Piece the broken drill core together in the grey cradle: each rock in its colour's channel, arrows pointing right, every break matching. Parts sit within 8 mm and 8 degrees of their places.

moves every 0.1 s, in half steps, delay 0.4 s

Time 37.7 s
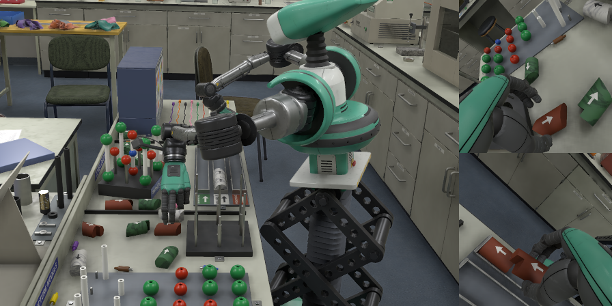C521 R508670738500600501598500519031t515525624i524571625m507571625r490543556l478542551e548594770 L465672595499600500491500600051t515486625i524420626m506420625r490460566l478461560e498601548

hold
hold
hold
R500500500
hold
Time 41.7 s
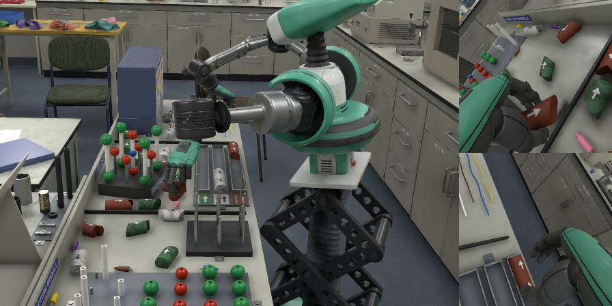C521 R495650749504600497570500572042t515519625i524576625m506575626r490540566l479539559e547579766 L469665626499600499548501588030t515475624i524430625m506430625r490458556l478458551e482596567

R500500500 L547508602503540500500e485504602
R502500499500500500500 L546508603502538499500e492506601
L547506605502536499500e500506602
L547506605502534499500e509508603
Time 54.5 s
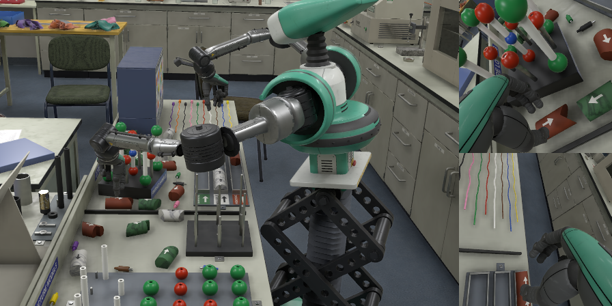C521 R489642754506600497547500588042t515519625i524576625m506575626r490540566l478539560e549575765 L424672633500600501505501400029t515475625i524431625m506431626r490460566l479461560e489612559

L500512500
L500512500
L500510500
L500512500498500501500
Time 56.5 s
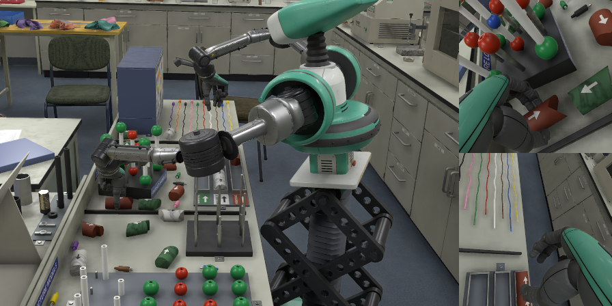C521 R489642754506600497547500588042t515519625i524576625m506575626r490540566l478539560e549575765 L424683633499600500505500400035t515478625i524428625m506428626r490460566l479461560e489615561

L500460500t501480495i499511498m500511497
L502448499t501481495i499510498m500510497r499500497
L510438494500496500500t501484496i499508498m500508497r499500497l500500498
L524436488500494500500t501487497i499506499m500507498l500500498e519470470
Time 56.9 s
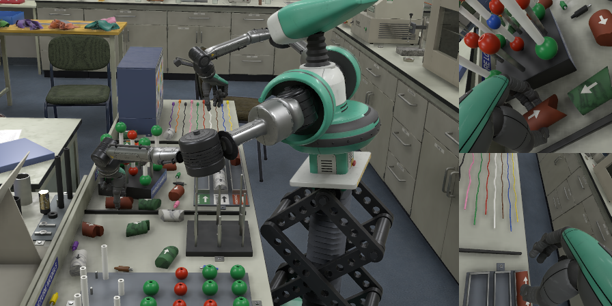C521 R489642754506600497547500588042t515519625i524576625m506575626r490540566l478539560e549575765 L424682633500600500505500400031t515475624i524429625m506429625r491460563l479461557e489615560

L540424482500490500500t500489498i500505499m500505499r500499497l500500498e533462456
L553412479502486499500t500490498i500504499l500499498
L565406484502482499500t500491498
L571404494499478498500t500492498i500503499m500504498r500499499l500499499
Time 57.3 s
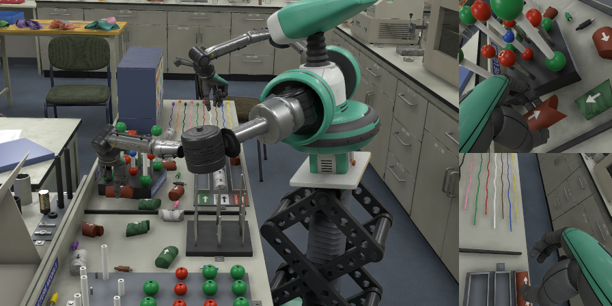C521 R489642754506600497547500588042t515519625i524576625m506575626r490540566l478539560e549575765 L425673632499600500506500400031t515476624i524430625m506430625r490460560l479460554e490612558

L578412512499472498500r500498499l500499500
L583426529502468499500t501491498
L583444548502466499500t501487497i499505499m500506498
L576460561500464497500t502483496i499508499m499509498
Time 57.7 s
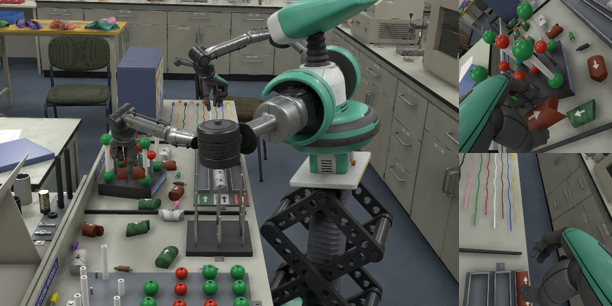C521 R489642754506600497547500588042t515519625i524576625m506575626r490540566l478539560e549575765 L435657628499600500515501401032t515476625i524429625m506429626r490459557l479459551e498605548

L571474571500464497500t502481495i499509498m499509497
L565484576502464499500
L563490580500466500500t501483496i499508498
L561494584502466499500m500508498e433500551
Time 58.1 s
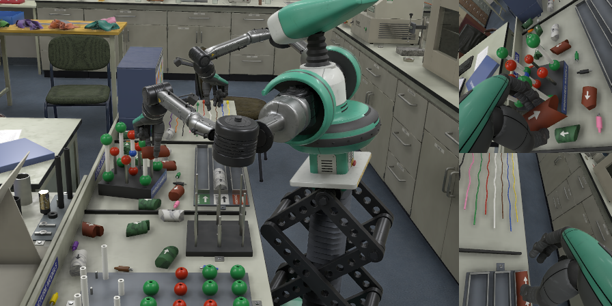C521 R489642754506600497547500588042t515519625i524576625m506575626r490540566l478539560e549575765 L453641634499600500539500408032t515476624i524429625m507429625r490457556l478458551e507601541

L562500589502462499500
L564504590500460500500t501484496i499507498m500507498
L568510595500460500500t501485497
L566516596502458499500t501486497i499506499e414502649
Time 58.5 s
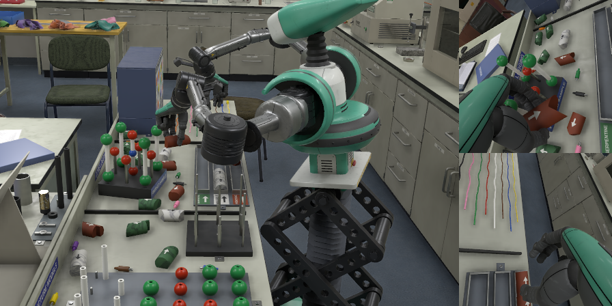C521 R489642754506600497547500588042t515519625i524576625m506575626r490540566l478539560e549575765 L467638650499600500560500420031t515476624i524430625m506430625r490457556l478458551e501601546

L568526595502458499500e430504665
L568534592500458500500e450510676
L568544589500458500500m500506498e472512676
L565552586500460500500t501487497i500506499e494492668
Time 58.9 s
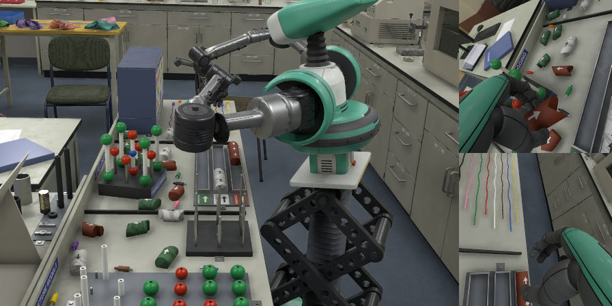C521 R489642754506600497547500588042t515519625i524576625m506575626r490540566l478539560e549575765 L480639668499600500580500440032t515476624i523430625m506430625r490457556l478458551e483602565

L563562580502462499500e512472656
L561568574502462499500e526488641
L557572564500464500500t501488498i499505499e535524625
L552570558500468500500m500505499e543548606
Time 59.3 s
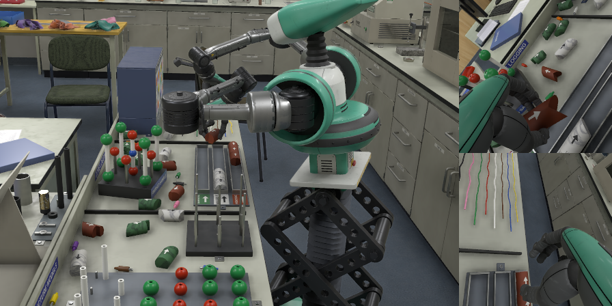C521 R489642754506600497547500588042t515519625i524576625m506575626r490540566l478539560e549575765 L494648686500600500594500466032t515476624i523430625m506430625r490457556l478458551e473603600

L546560548501474502500t501489498e540556578
L537542537503480500500e537558555
L524522522502488499500t500491498i500504499e523542530
L509508508m500504499e509520511
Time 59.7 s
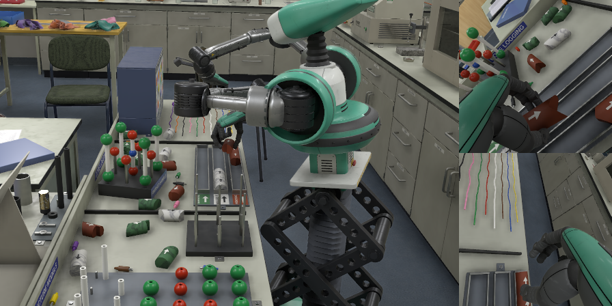C521 R489642754506600497547500588042t515519625i524576625m506575626r490540566l478539560e549575765 L506662701500600500600500492032t515477625i524430625m506430625r490457556l478458551e477603629

Lt500492498
hold
Lt501491498
Lt501489498m499505498
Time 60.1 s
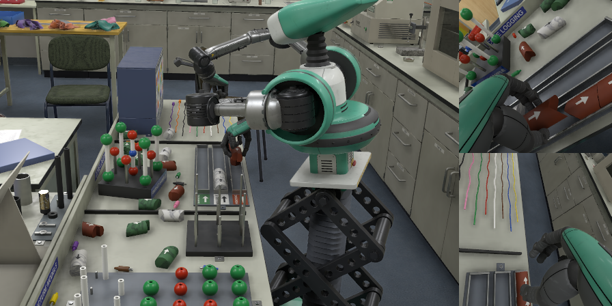C521 R489642754506600497547500588042t515519625i524576625m506575626r490540566l478539560e549575765 L512670707500600500600500504032t515477625i523429625m507429626r490457556l478458551e484613642

L500500500t501486497i499506499m499507498
L500508500502498499500e502514496
L499516498e502526490
L499520498502498499500e504530492
L499522498e502526493
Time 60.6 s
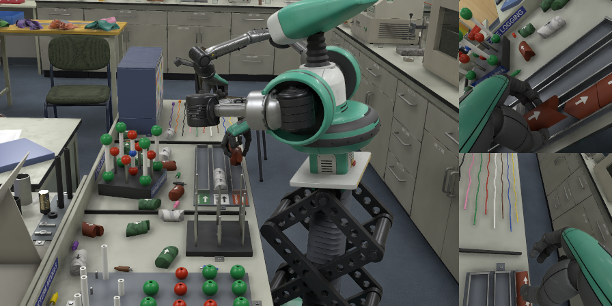C521 R489642754506600497547500588042t515519625i524576625m506575626r490540566l478539560e549575765 L512670707500600500600500504032t515477624i524430625m507429626r490457556l478458551e484614642

L500522500e503526495
L500522503t501488497m500506498e506526495
L501520504e509526498
L501518507t500492499i500504499m500504499e509524498
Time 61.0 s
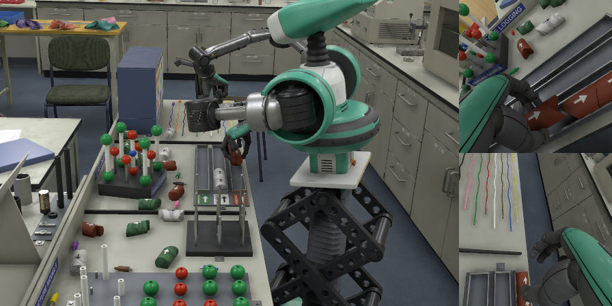C521 R489642754506600497547500588042t515519625i524576625m506575626r490540566l478539560e549575765 L512673707501600501600499505032t515477624i523430625m506430625r490457556l478458551e485618641

L501514507t500498500i500501500m500501500e507520499
L500508506t500501500i500499500m500499500e507516499
Lt500501500i500498500m500498500
Lt500502500i500497500m500497501
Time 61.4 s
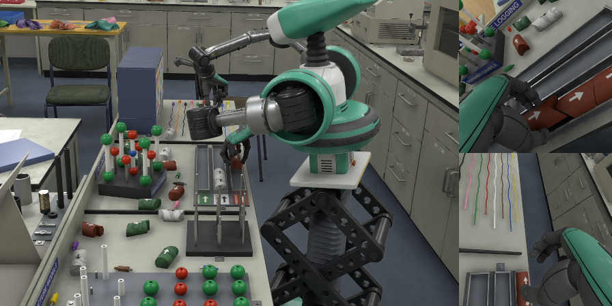C521 R489642754506600497547500588042t515519625i524576625m506575626r490540566l478539560e549575765 L512678708501600501600499505032t515477624i523430625m506430625r490457556l478458551e486623640

Lt500503500i500497500m500496501
Lt500504500i500497500m500494501
Lm500493501
L500502500m500492501
